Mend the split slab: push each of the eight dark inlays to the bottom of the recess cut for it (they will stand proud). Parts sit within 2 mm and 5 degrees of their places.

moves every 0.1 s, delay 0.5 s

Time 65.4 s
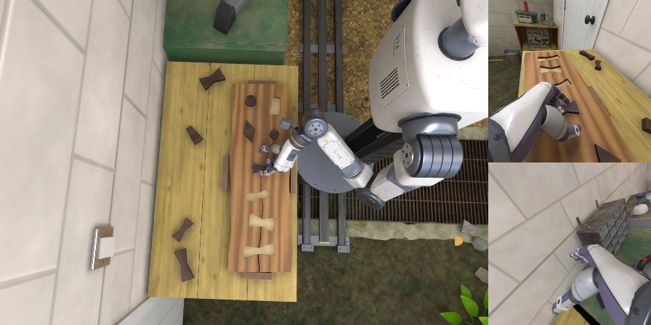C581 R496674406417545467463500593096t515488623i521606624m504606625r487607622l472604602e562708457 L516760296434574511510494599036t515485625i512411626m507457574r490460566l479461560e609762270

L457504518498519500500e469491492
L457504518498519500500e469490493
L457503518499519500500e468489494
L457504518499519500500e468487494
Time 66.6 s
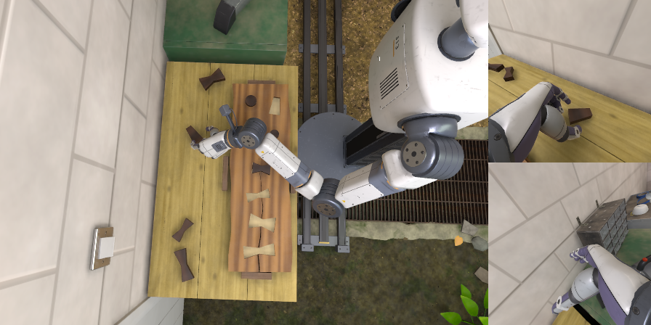C581 R495674406417545468463499593096t515488623i521606624m504606625r487607622l472604602e561708457 L467763318458577547574499567033t515486625i515420625m507457574r490460566l479461560e570752264

hold
hold
L501507500t500497500i500505500
L502513500500500499500
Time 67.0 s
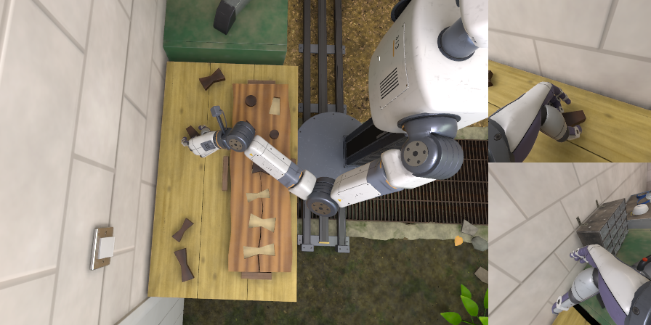C581 R495674406417545467463500593096t515488623i521606624m504606625r487607622l472604602e562708457 L460768321463578551581500558033t515486625i515420625m507457574r490460566l479461560e565749265

L502515500t500497500i500505500
L500510501t500496500i500505500
Lt500496500i500505500
L500502500t500496500i500505500
Lt500496500i500505500
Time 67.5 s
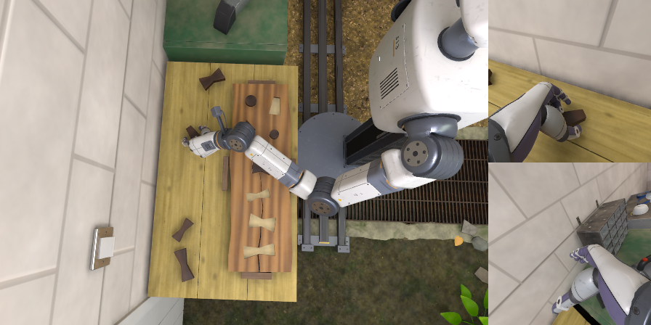C581 R495674406417545467463500593096t515488623i521606624m504606625r487607622l472604602e562708457 L460770321463578551581500558030t515485625i515422625m507457574r490460566l479461560e566750265

Lt500495500i500505500
Lt500495500i500505500
Lt500495500i500505500
Lt500493498i501507498
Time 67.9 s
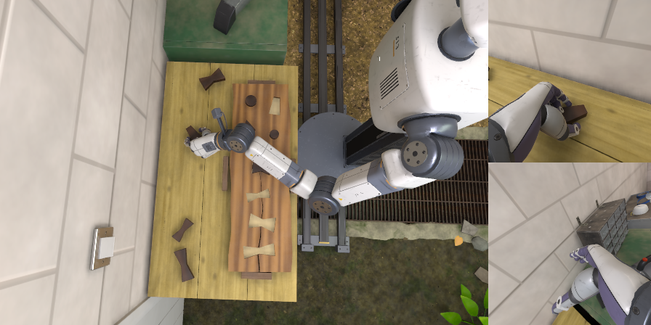C581 R495674406417545467463500593096t515488623i521606624m504606625r487607622l472604602e562708457 L460773321464578551581500558023t515481625i515428625m507457574r490460566l479461560e567750266

Lt501479494i503521493m500500498r500500498l500499498
Lt503466487i506533485m500500497r500500497l501500497
L500495500t505462484i507536482m500500497l501500497
L501486500500501500500t505462484i507536482m500500497r500500497l501499497
L507475502500504500500m500500497r500500497l501500497e496495488
